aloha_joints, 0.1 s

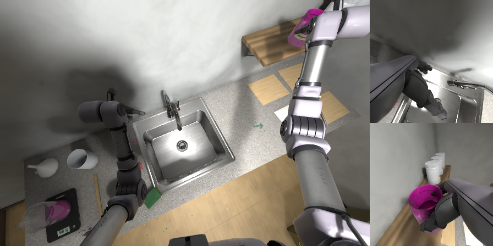R joints 55 28 67 3 -72 74, 715 -569 516, 65 19 -74, 28 -96 0, 67, tips 14 7 127, 24 90 128, 5 89 125, -14 88 121, -37 88 109. L joints 20 -5 109 6 -107 76, 533 188 298, 11 -71 -69, -47 -65 60, 96, tips 15 12 123, 26 -105 124, 5 -106 125, -16 -106 122, -40 -102 103. Torso joints 728. Base. Head -7 69. Camera 215 -7 905, 36 -4 -93, -12 -99 0
[0.344, -0.081, 1.909, 0.104, -1.863, 1.332, 1.00, 0.015, 0.012, 0.123, 0.026, -0.105, 0.124, 0.005, -0.106, 0.125, -0.016, -0.106, 0.122, -0.040, -0.102, 0.103, 0.956, 0.485, 1.167, 0.049, -1.252, 1.284, 0.70, 0.014, 0.007, 0.127, 0.024, 0.090, 0.128, 0.005, 0.089, 0.125, -0.014, 0.088, 0.121, -0.037, 0.088, 0.109, 0.728, 0.000, 0.000, 0.000, -0.121, 1.201]

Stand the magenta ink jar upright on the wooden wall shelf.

[0.344, -0.081, 1.909, 0.106, -1.863, 1.333, 1.00, 0.015, 0.012, 0.123, 0.026, -0.105, 0.124, 0.005, -0.106, 0.125, -0.016, -0.106, 0.122, -0.040, -0.102, 0.103, 1.091, 0.387, 0.908, -0.066, -1.107, 1.289, 0.55, 0.016, 0.035, 0.125, 0.024, 0.081, 0.129, 0.005, 0.075, 0.123, -0.015, 0.088, 0.121, -0.037, 0.089, 0.109, 0.728, 0.000, 0.000, 0.000, -0.121, 1.201]
